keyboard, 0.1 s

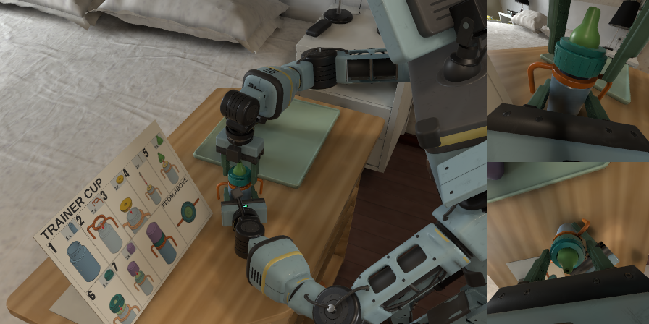R -5 882 1002, 0 100 0, 90 0 -43, 68. L -7 948 1009, -12 19 98, 99 0 12, 59. Base. Camera 996, 0 64 77, 100 0 0

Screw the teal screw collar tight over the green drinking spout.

R> q3 L> x10
